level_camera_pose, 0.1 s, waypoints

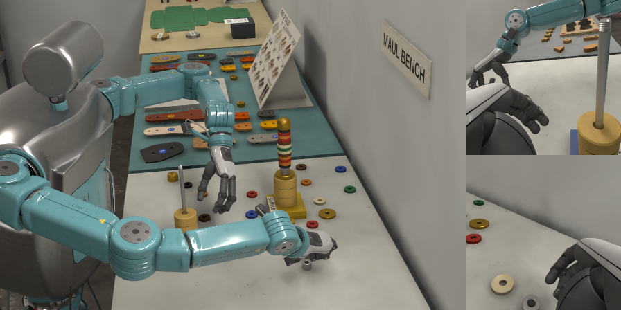R 122 873 1268, -13 87 48, 96 -2 28, 24, tips 16 20 106, 17 73 107, 6 43 74. L -99 804 1427, -41 87 -29, -57 0 82, 60, tips 16 -9 124, 21 -84 125, 4 -84 125. Base. Camera 902, -2 43 90, 100 5 0
R530718567487587548596498528024t500500500i500500500m500500500 L475701607459587471443500582060t500500500i500500500m500500500 B500500500

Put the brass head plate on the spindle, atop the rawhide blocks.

Ri500501500m500500499 L476700607459587471442500582061t500501500i500499500
